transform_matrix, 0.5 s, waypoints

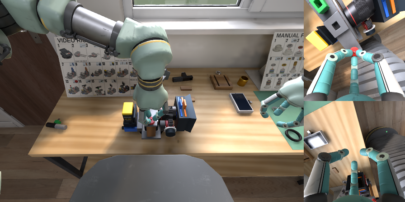R 359 -406 190, 0 0 -100, -64 76 0, 33, tips 0 -25 147, 22 12 147, -21 12 146. L 363 -1 186, 0 0 -100, -4 -100 0, 10, tips 0 13 147, 12 -7 147, -11 -6 146. Base. Head -1 49. Camera 103 -3 568, 66 0 -76, -1 -100 0
right matrix: -0.765 -0.644 -0.004 0.359 -0.644 0.765 -0.003 -0.406 0.005 0.001 -1.000 0.190; gripper: 0.033; thumb: 0.000 -0.025 0.147; index: 0.022 0.012 0.147; middle: -0.021 0.012 0.146
left matrix: 0.999 -0.042 0.001 0.363 -0.042 -0.999 0.000 -0.001 0.001 0.000 -1.000 0.186; gripper: 0.010; thumb: 0.000 0.013 0.147; index: 0.012 -0.007 0.147; middle: -0.011 -0.006 0.146
base: 0.000 0.000 0.000
head: -0.010 0.853

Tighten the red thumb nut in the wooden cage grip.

right matrix: -0.765 -0.644 -0.004 0.360 -0.644 0.765 -0.003 -0.406 0.005 0.000 -1.000 0.190
left matrix: 0.423 0.906 -0.003 0.363 0.906 -0.423 0.000 -0.001 -0.001 -0.003 -1.000 0.186; gripper: 0.011; index: 0.012 -0.006 0.147; middle: -0.012 -0.007 0.147
